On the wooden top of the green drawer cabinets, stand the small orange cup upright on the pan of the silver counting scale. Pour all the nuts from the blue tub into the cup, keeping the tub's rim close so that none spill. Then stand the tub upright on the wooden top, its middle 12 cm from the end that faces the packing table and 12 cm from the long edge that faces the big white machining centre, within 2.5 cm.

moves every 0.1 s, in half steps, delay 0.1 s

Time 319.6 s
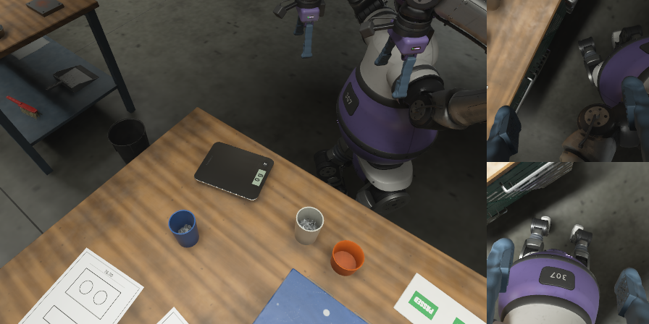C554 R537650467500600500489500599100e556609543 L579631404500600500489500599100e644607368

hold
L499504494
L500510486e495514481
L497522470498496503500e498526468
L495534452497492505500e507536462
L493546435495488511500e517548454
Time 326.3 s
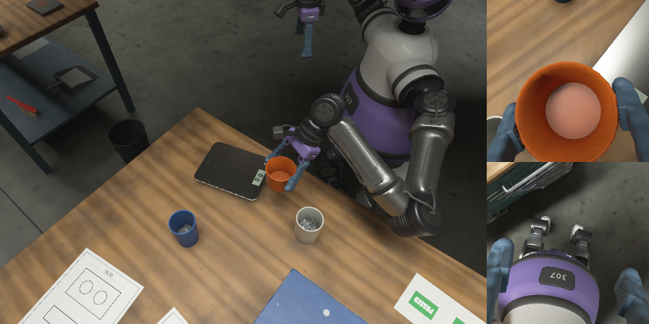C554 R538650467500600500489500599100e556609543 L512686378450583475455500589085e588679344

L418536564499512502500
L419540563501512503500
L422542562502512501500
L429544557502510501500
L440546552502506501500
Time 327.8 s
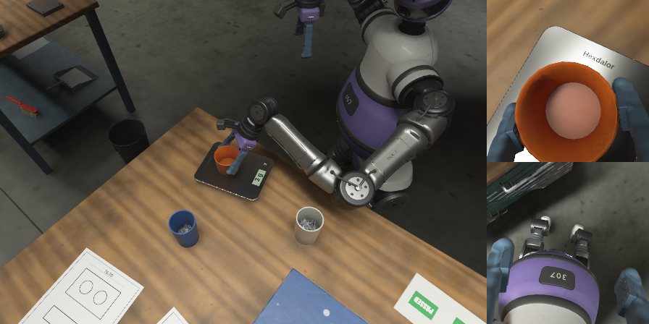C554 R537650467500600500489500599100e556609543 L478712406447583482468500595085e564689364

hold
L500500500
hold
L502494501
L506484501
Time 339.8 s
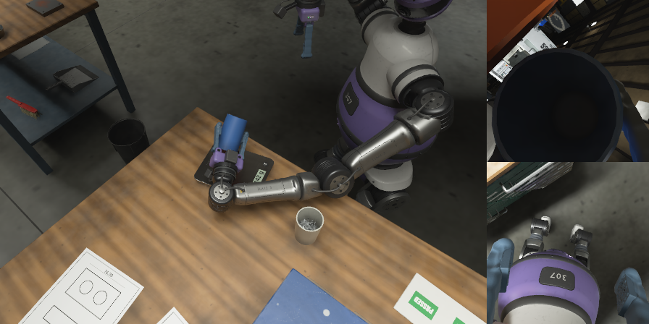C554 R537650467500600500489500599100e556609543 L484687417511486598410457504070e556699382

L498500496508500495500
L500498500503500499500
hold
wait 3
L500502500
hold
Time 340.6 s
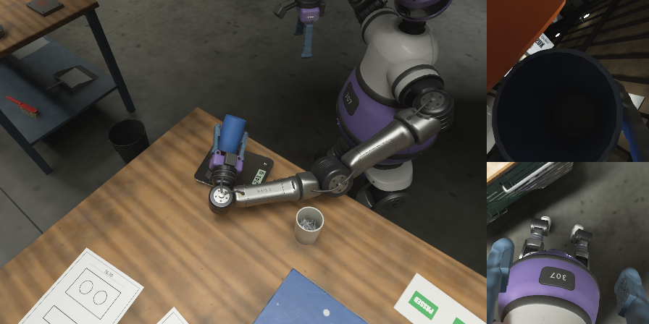C554 R537650467500600500489500599100e556609543 L484687417511482598409459503070e556700383

hold
L500500500
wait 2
L501490503497500501500
L503480507493500503500
L502476508486500508500
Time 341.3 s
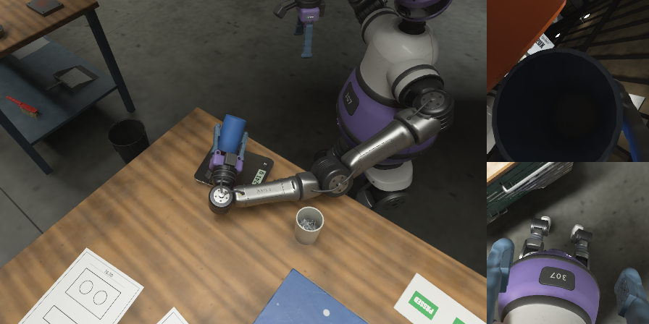C554 R537650467500600500489500599100e556609543 L484686417511484598409458503070e556699382

L500476512479500511500
L496476514474502515500
L493480515471502517500
L491486518468500518500
L488488519467500519500
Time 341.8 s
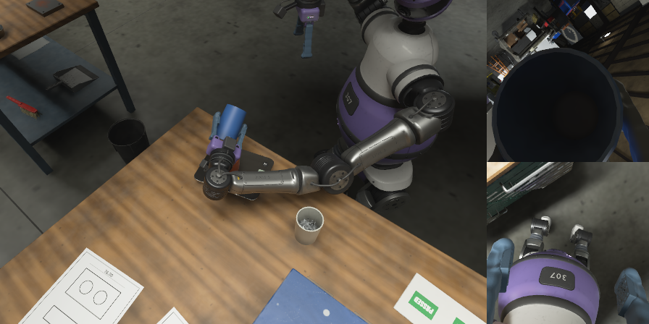C554 R537650467500600500489500599100e556609543 L483680421513508599415449515070e553690381

L486492519467502519500
L483498520466502517500
L482502522468500518500
L480506521468500518500
L481508519468502518500
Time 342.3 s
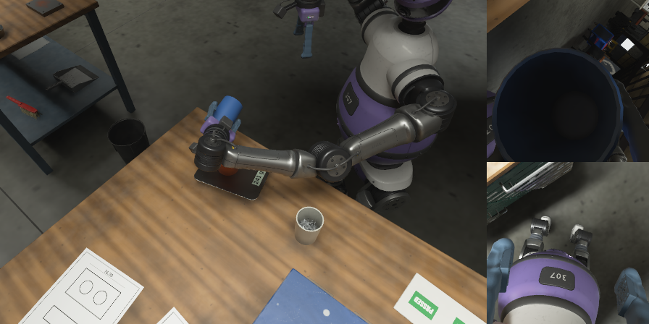C554 R537650467500600500489500599100e556609543 L480679426510538592424443532070e550681383

L481508519468502518500
L480510518467500519500
L480512513468500520500
L478514512470502519500
L478514512468502518500
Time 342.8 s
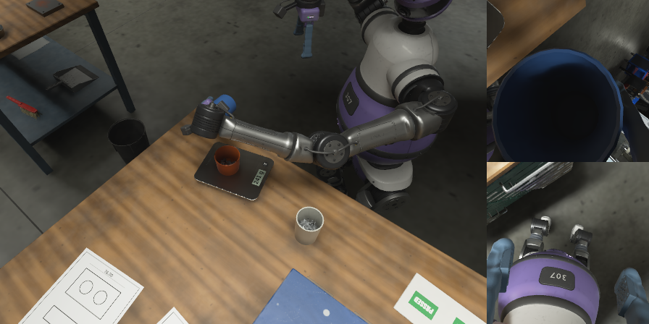C554 R538650467500600500489500599100e556609543 L473682431500568574437443553070e548672388

L477514511467502519500
L478514510468500520500
L476514509470500519500
L477516507470502519500
L477516507468502520500
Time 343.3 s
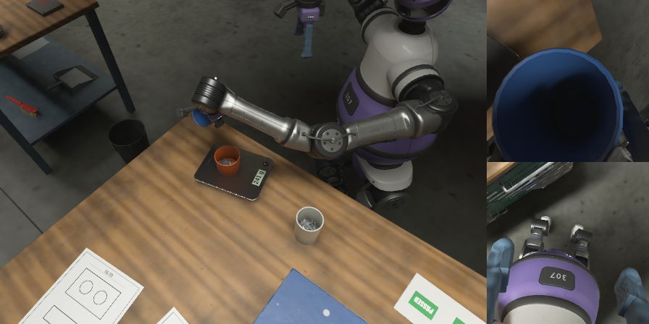C554 R538650466500600500489500599100e556609543 L467686434487586550447452570070e547669392

L475516506468500520500e497504512
L476516504468502520500
L476518504470502519500
L476518504470500519500
L478518505468500520500
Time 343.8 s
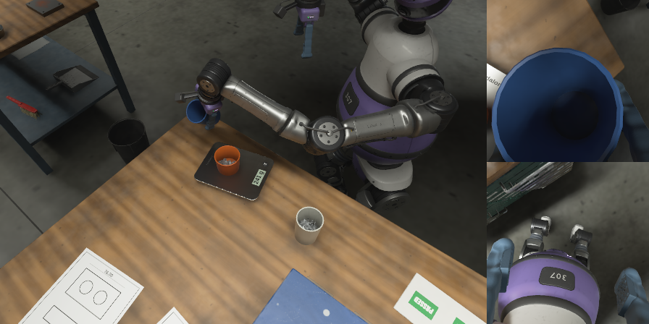C554 R537650467500600500489500599100e556609543 L461691435472593525456465582070e546669395

L479518503468502520500
L480520502468502520500
L482520503470502519500
L483520504471502520500
L485518505472502518500
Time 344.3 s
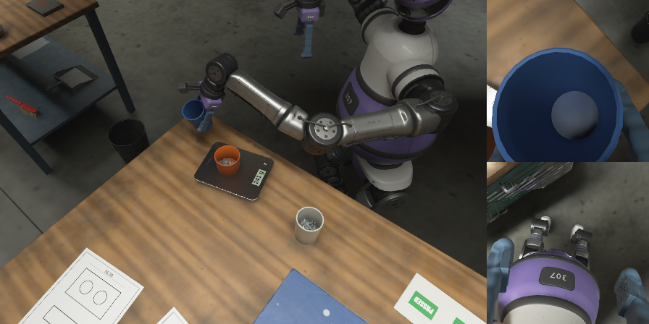C554 R537650467500600500489500599100e556609543 L455696436453588495463485592070e545670397

L486520503476500516500
L487522502479500515500
L489526503483502513500
L490538505489500507500
L489548507
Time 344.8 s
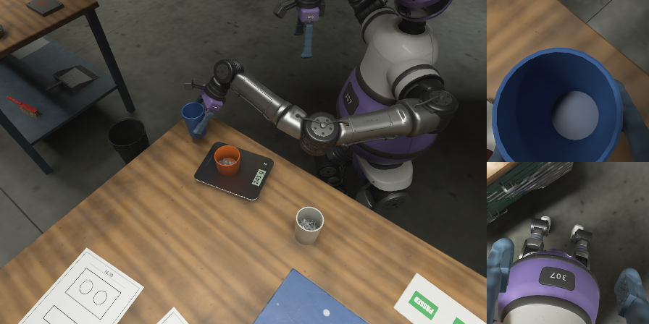C554 R538650467500600500489500599100e556609544 L451703437441578478465499593070e545673399

L492546505499500502500
L496538502
L498526499
L500516500
L500508500
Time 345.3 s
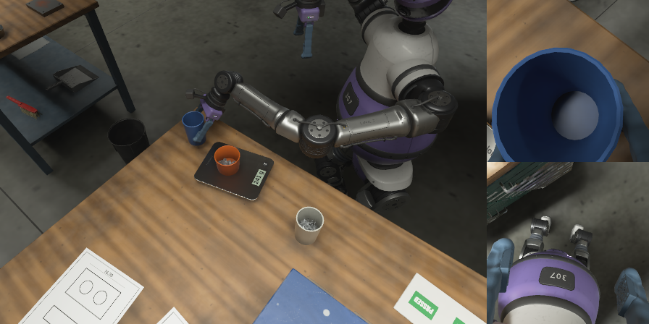C554 R538650467500600500489500599100e556609544 L449713438440577477464500593070e545678401

hold
hold
L500498500500500500530
hold
hold
